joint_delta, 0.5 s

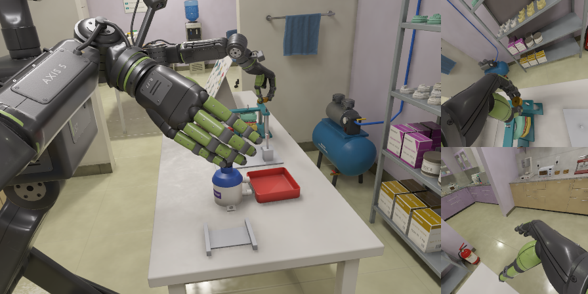R joints 93 79 -61 142 55 -106 140, 419 -344 328, 73 18 -66, 24 -97 0, 96, tips 15 -12 123, 21 106 124, 4 106 125, -13 107 122, -28 104 102. L joints 88 48 -82 72 58 -71 52, 647 374 156, 1 -1 -100, -91 -42 -1, 18, tips 15 -28 124, 24 -61 126, 6 -61 125, -10 -43 55, -22 -42 51. Torso joints 432. Base. Camera 355 -784 497, 9 91 -41, 99 -13 -6

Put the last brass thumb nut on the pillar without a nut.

R496502497503496503503500t500500500i500500500r500500500 L493500486499499517509485t501486497i499507498m499506497r500500500l501500500 T503 B500500500
